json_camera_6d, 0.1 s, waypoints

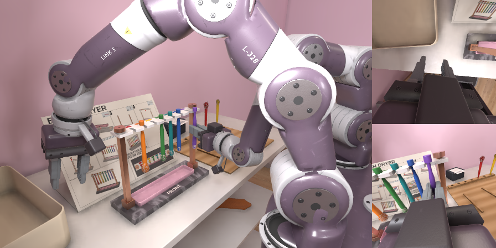R 29 17 792, -59 -28 76, 81 -21 55, 11. L -252 116 508, -25 88 40, 77 -7 64, 42. Base. Camera 486, -1 -94 -35
{"right": {"position": [0.029, 0.017, 0.792], "rotation": [-0.004, -0.937, -0.349, 0.810, -0.207, 0.548], "gripper": 0.011}, "left": {"position": [-0.252, 0.116, 0.508], "rotation": [-0.591, -0.464, 0.659, 0.768, -0.073, 0.637], "gripper": 0.042}, "base": [0.000, 0.000, 0.000]}

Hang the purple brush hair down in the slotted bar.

{"right": {"position": [0.008, 0.011, 0.812], "rotation": [-0.004, -0.937, -0.349, 0.810, -0.207, 0.548], "gripper": 0.000}, "left": {"position": [-0.252, 0.116, 0.508], "rotation": [-0.585, -0.464, 0.665, 0.771, -0.067, 0.633], "gripper": 0.042}, "base": [0.000, 0.000, 0.000]}
